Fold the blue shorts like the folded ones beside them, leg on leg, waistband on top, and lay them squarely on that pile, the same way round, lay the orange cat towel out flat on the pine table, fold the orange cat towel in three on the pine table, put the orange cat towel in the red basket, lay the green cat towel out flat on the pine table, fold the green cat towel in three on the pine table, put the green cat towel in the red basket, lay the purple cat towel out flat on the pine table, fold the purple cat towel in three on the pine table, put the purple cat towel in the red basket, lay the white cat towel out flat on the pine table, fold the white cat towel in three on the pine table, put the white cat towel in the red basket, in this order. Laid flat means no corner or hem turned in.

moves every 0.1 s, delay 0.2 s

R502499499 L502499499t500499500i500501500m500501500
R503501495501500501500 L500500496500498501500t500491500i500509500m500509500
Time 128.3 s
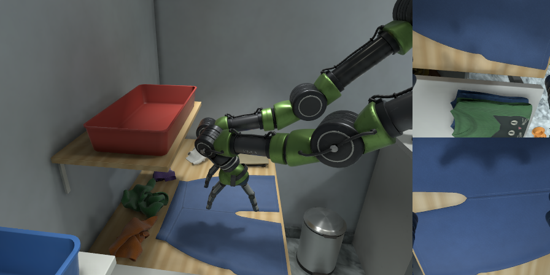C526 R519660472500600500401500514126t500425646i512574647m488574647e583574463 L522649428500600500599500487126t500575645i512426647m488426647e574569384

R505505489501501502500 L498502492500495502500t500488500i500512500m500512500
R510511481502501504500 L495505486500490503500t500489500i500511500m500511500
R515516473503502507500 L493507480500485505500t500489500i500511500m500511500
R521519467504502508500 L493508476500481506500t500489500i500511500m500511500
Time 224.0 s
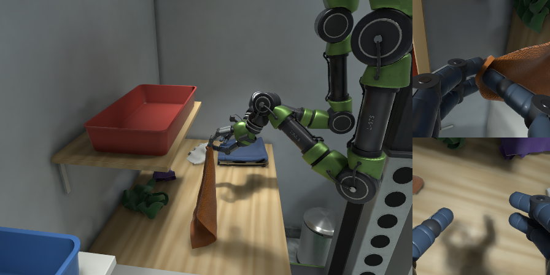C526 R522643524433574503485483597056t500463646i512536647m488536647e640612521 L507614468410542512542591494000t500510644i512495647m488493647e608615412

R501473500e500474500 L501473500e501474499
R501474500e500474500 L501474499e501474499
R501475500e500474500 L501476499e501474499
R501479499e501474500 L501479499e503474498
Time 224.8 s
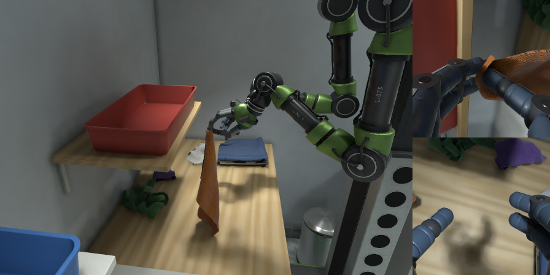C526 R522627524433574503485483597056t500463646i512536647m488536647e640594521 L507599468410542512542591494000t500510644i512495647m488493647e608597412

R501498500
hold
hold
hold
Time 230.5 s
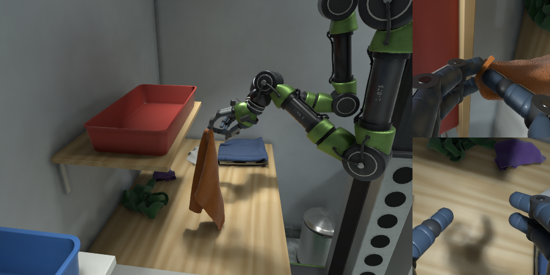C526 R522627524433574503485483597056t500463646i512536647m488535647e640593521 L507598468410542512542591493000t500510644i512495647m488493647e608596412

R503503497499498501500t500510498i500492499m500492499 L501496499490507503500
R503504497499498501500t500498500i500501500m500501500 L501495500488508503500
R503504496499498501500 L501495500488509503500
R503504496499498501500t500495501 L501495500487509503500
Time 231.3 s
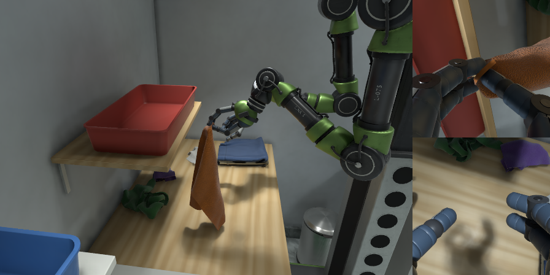C526 R523629522432573498481485597050t500466645i512533646m488533646e641593520 L507596468411541517534587465000t500508644i512496647m488493647e607596412

R503504496499498501500 L501495500487508501500
R503504496499498501500 L501495499486508501500
R503503496499498501500 L501495499486508501500
R503503496499498501500 L501494499486507501500
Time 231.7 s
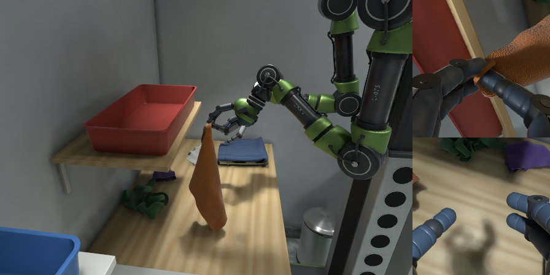C526 R523631520431572496479486597050t500466645i512533646m488533646e642593520 L507594468412543520528581449000t500508644i512496647m488493647e606596413

R504503496499498501500 L501494500487507500500
R504504496499498502500 L501494500487507500500
R504504496499498502500 L501495500486507499500
R503504495499498502500 L501494499486507499500
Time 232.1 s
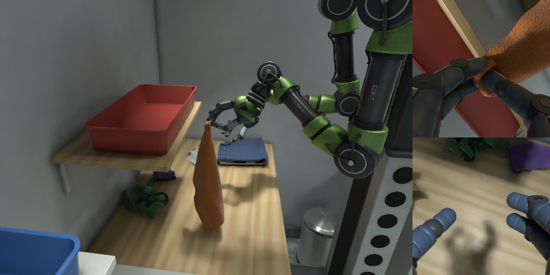C526 R524632519430571493477486596050t500466645i512533646m488533646e643592520 L507593468413545520522572434000t500508644i512497647m488493647e604596415

R503503495498498501500 L501494500486507499500
R503503496498498501500 L501494500486506498500
R503503496499498501500 L501494500485506498500
R504503496499498502500 L501495500485506498500
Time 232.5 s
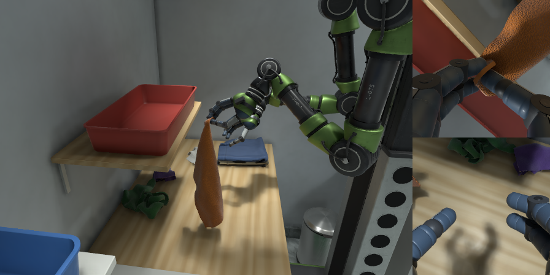C526 R525634517429570490475488596050t500466645i512533646m488533646e644592519 L507591468416551519517558420000t500508644i512497647m488493647e601596418

R504504496 L501496500486506498500
R504504496499498502500 L501497499486506497500
R504504496 L501498499487507496500
R504503496498498502500 L501498499488508496500
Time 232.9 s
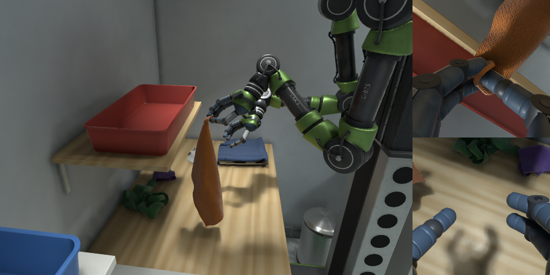C526 R526635516428568488473488596050t500466645i512533646m488533646e645592519 L507590468419556516512543411000t500508644i512497647m488493647e599596421

R504503495 L501498500488509496500
R504503495498498502500 L500498499489510495500
R504503495 L500499499490511495500
R504503496499498502500 L500499499491511494500
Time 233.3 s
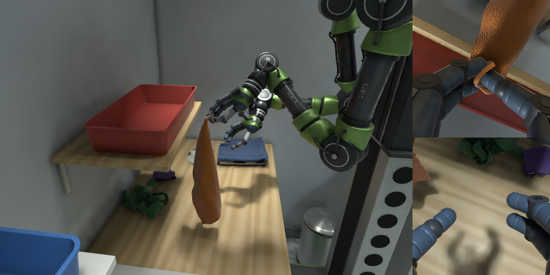C526 R527636515427567486472490595050t500466645i512533646m488533646e646591519 L507589468423562516505531405000t500508644i512497647m488493647e597596422

R504503496499498502500 L501499499492511494500
R504504496498499502500 L501498499493512494500
R504504496498499502500 L501498499493513494500
R504503496 L500499499493513494500
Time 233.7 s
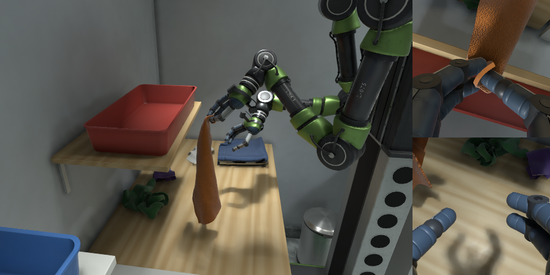C526 R528638513426565483470491595050t500466645i512533646m488533646e647591518 L507589468431570519493520402000t500508644i512497646m488493647e596596424

R504503496499498501500 L500499499494513494500
R504503496499498502500 L500499499494513494500
R505503496 L500498499494513495500
R505503496498499502500 L501498499493513495500
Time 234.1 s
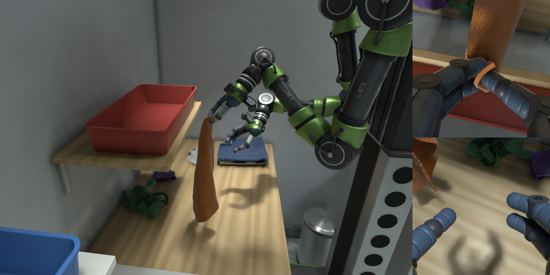C526 R529639512425563480468492594050t500466645i512533646m488533646e648591518 L506589468440576524479514403000t500508644i512497646m488493647e594595424

R504502496498499502500 L501499499493513495500
R504502496 L501499499493513495500
R504503496499499502500 L500499499494513495500
R505503496499499502500 L500499499494513495500
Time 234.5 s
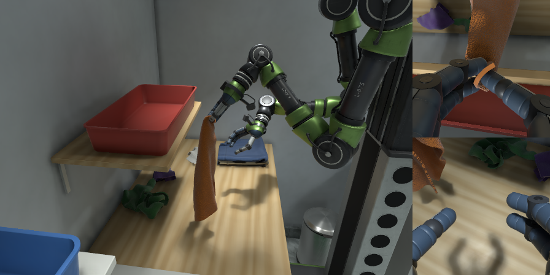C526 R530640511424561478467493594050t500466645i512533646m488533646e649590517 L506589468448581526466508406000t500508644i512497646m488493647e593595425

R505503496499499502500 L500499499493513496500
R505503496498499502500 L501498500493514496500
R505503496498499502500 L501499500493514496500
R505502496498499502500 L501499500493513496500
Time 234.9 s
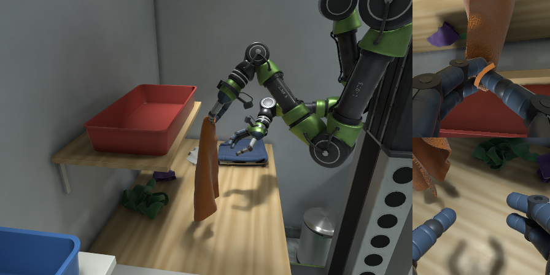C526 R531641510423560477467493594050t500466645i512533646m488533646e650590517 L506589468457586527452503412000t500508644i512497646m488493647e591595426

R505502496499499502500 L500499499493513497500
R504502497499499502500 L500498499493513497500
R505503497499499502500 L501499499493514497500
R505503497499499502500 L501499500492514497500
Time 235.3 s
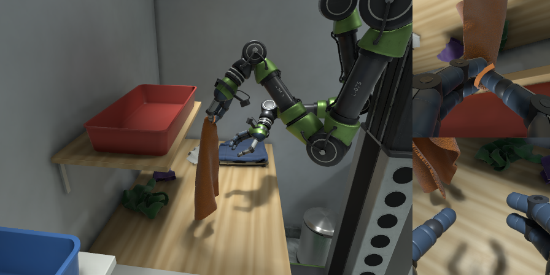C526 R533642509422557475466494594050t500466645i512533646m488533646e651589516 L506589468465590526439499421000t500508644i512497646m488493647e589594427

R505503496499500502500 L501499500492514498500
R504502496499500502500 L501499500492513498500
R505502496498500502500 L501499500492513498500
R505502497498499503500 L501499500492513498500
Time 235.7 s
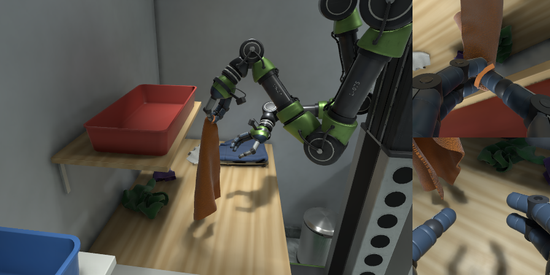C526 R534643508421555474465495594050t500466645i512533646m488533646e652589516 L506589468472593522427494432000t500508644i512497646m488493647e587594428

R505503497 L500499500492513498500
R505503497499499502500 L500499500492513499500
R505502497499500502500 L501499500492513499500
R506502497499500502500 L501499500492514499500
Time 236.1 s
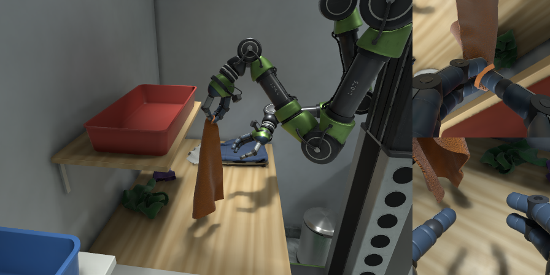C526 R535644507420553472465496593050t500466645i512533646m488533646e653589515 L506589468478596517417491445000t500508644i512497646m488493647e586594429

R506502497499500503500 L501499500492514499500
R506502497498500503500 L501499500492513499500
R505502497 L501499500492513500500
R505502497499500502500 L501499500493512500500
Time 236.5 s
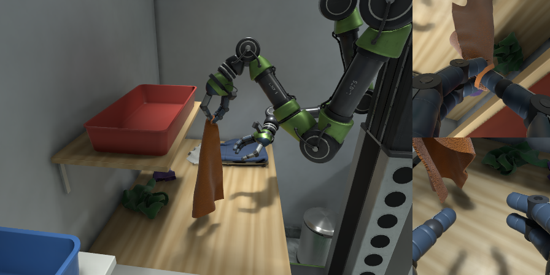C526 R537645506418550471465496593050t500466645i512533646m488533646e654588515 L506589468481598511409487460000t500508644i512497646m488493647e585593430

R504502497499500502500 L501499500493511500500
R504501497 L502499500494508500500
R503501498 L502499500496506500500
hold
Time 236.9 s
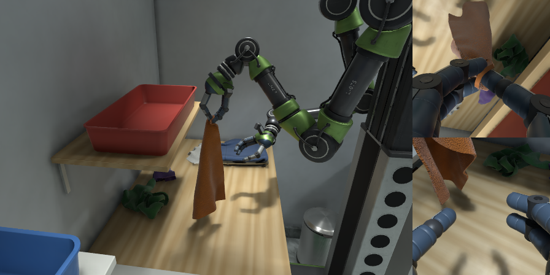C526 R538646505417548470465497594050t500466645i512533646m488533646e655587514 L506589468483598505405485474000t500508644i512497646m488493647e584593431

L501499499499502500500
hold
hold
hold
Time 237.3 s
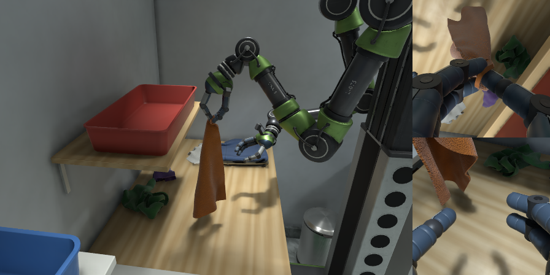C526 R538646505417547470465497594050t500466645i512533646m488533646e655587514 L506589468483599502404484479000t500508644i512497646m488493647e584593431

hold
hold
hold
hold
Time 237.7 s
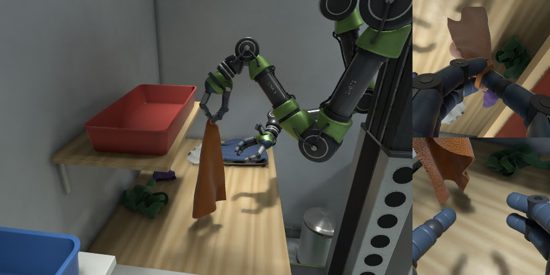C526 R538646505417547470465497594050t500466645i512533646m488533646e655587514 L506589468483599502404484479000t500508644i512497646m488493647e584593431

hold
hold
hold
hold
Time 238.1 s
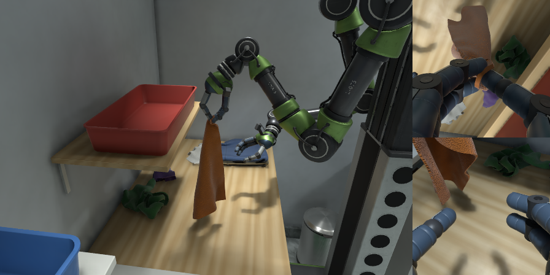C526 R538646505417547470465497594050t500466645i512533646m488533646e655587514 L506589468483599502404484479000t500508644i512497646m488493647e584593431

hold
hold
hold
hold
hold
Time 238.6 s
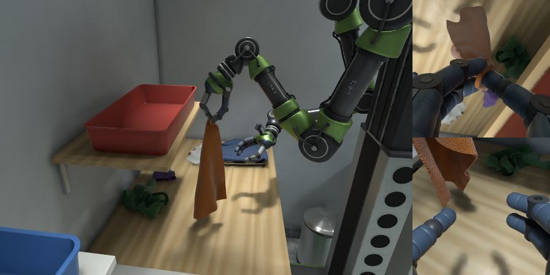C526 R538646505417547470465497594050t500466645i512533646m488533646e655587514 L506589468483599502404484479000t500508644i512497646m488493647e584593431

hold
hold
hold
hold
hold
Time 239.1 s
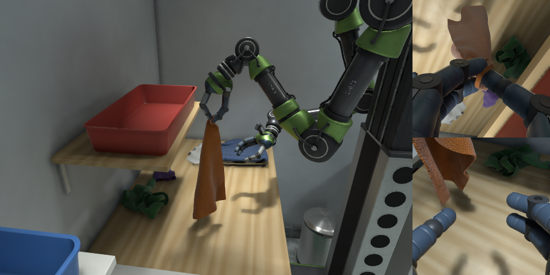C526 R538646505417547470465497594050t500466645i512533646m488533646e655587514 L506589468483599502404484479000t500508644i512497646m488493647e584593431

hold
hold
hold
hold
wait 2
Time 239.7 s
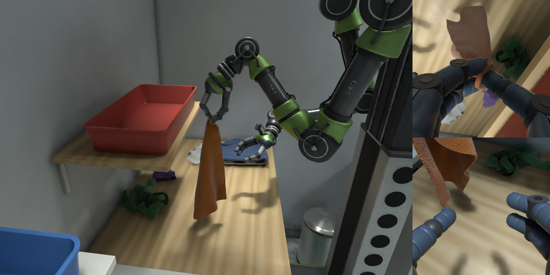C526 R538646505417547470465497594050t500466645i512533646m488533646e655587514 L506589468483599502404484479000t500508644i512497646m488493647e584593431

hold
hold
hold
R499501499499498503500
R496502499497497507500
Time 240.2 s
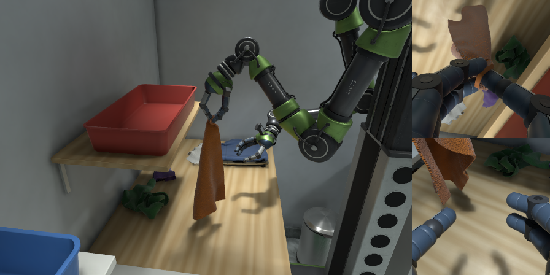C526 R538646505417547470465497594050t500466645i512533646m488533646e655587514 L506589468483599502404484479000t500508644i512497646m488493647e584593431

R491504499495496512500
R487506499493495515500
R485507499493494517500
R485507500493493518500
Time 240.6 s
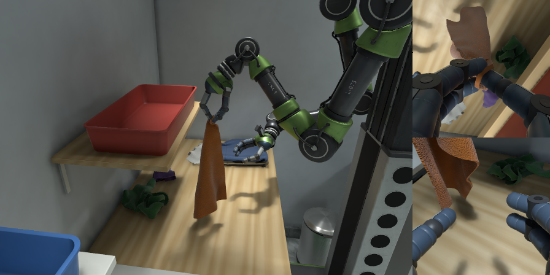C526 R536647504414538466462497592050t500466645i512533646m488533646e652588514 L506589468483599502404484479000t500508644i512497646m488493647e584593431

R486507500493494517500
R488506499493495515500
R491504499495496512500
R493502499497497508500
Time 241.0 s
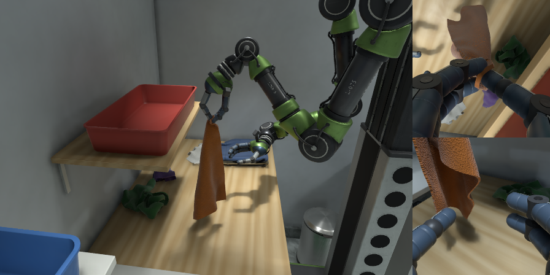C526 R531649504412517457456497590050t500466645i512533646m488533646e642592516 L506589468483599502404484479000t500508644i512497646m488493647e584593431

R496501500498498505500
hold
hold
hold
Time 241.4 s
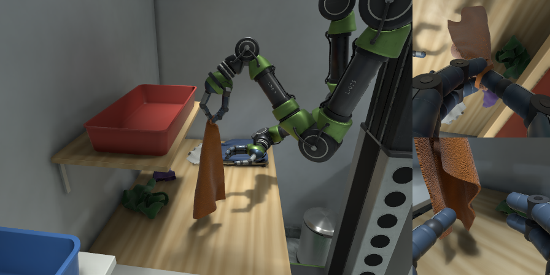C526 R528650504412507453453496588050t500466645i512533646m488533646e634594519 L506589468483599502404484479000t500508644i512497646m488493647e584593431

hold
hold
hold
R501500498
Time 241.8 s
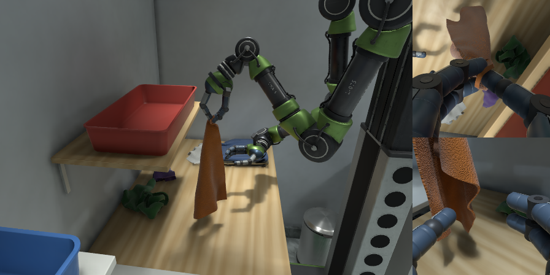C526 R528650504412506453453497588050t500466645i512533646m488533646e634594519 L506589468483599502404484479000t500508644i512497646m488493647e584593431

hold
hold
hold
hold
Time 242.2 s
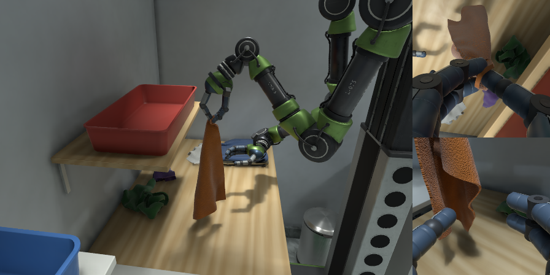C526 R528650503412507453453496588050t500466645i512533646m488533646e634594519 L506589468483599502404484479000t500508644i512497646m488493647e584593431

hold
hold
hold
hold
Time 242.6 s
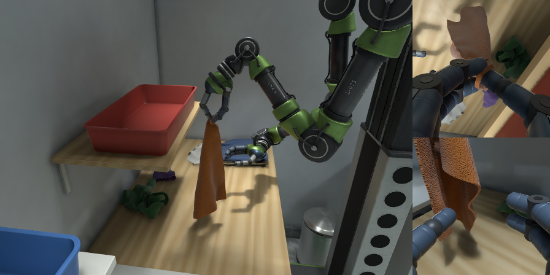C526 R528650503412507453453497588050t500466645i512533646m488533646e634594519 L506589468483599502404484479000t500508644i512497646m488493647e584593431

hold
hold
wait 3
R503503497501501499500t500505500i500496500m500496500
R506507493501502498500
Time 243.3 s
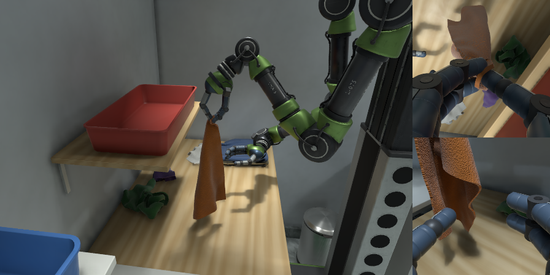C526 R528650503412507453453497588050t500466645i512533646m488533646e634594519 L506589468483599502404484479000t500508644i512497646m488493647e584593431

R509513486501504496500t500505500i500496500m500496500
R511517482501506495500t500505500i500496500m500496500
R511519478502506494500i500496500m500496500
R511519477502507493500t500501500i500500501m500500501
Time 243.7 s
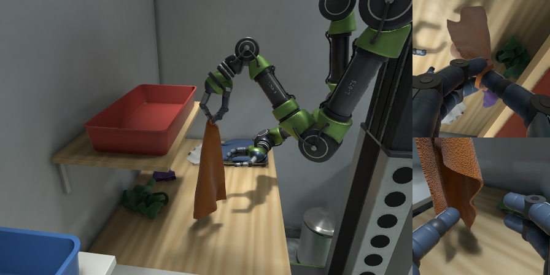C526 R529652502411509455455497589043t500470645i512530646m488530646e636594519 L506589468483599502404484479000t500508644i512497646m488493647e584593431

R507519476502507493500t500508498i500494499m500494499
R505519475502507493500t500501500i500498500m500498500
R502518474502506493500t500507499i500494499m500494499
R500517473502505494500t500497501i500500501m500500501
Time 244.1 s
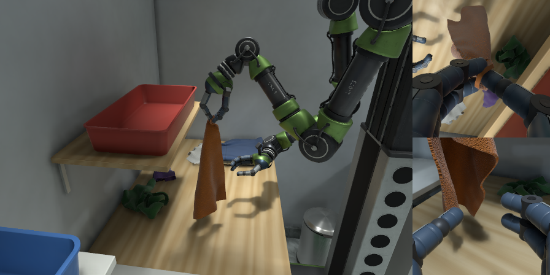C526 R533660493409518464463498593032t500476645i512526646m488526646e642593525 L506589468483599502404484479000t500508644i512497646m488493647e584593431

R499516472501504494500
R498515472501504494500
R497514472501503494500i500501500m500501500
R495514474501503495500
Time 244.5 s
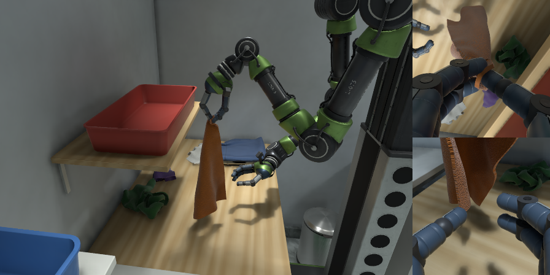C526 R532666484408525470469499595032t500475645i512524647m488524647e639593531 L506589468483599502404484479000t500508644i512497646m488493647e584593431

R490512480500502496500
R485509487
R484506493
R487503497
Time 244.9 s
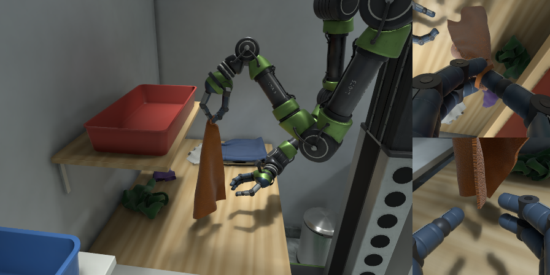C526 R530671477408530473472500596034t500474645i512525647m488525647e634594533 L506589468483599502404484479000t500508644i512497646m488493647e584593431

R492501498
R497500499
hold
hold
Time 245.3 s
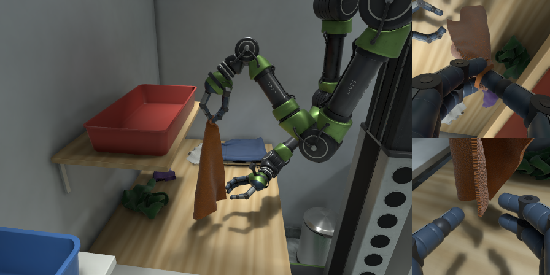C526 R525672475409531473472500596034t500474645i512525647m488525647e629595531 L506589468483599502404484479000t500508644i512497646m488493647e584593431

hold
R499500499
R496501499
R493502498501500500500
R491503498
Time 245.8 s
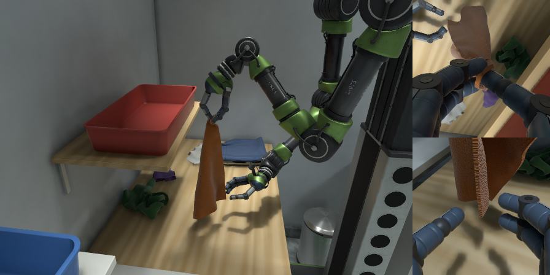C526 R525672475409531473472500596034t500474645i512525647m488525647e628595531 L506589468483599502404484479000t500508644i512497646m488493647e584593431

R489504497
R488504497
R489503497
R491503498
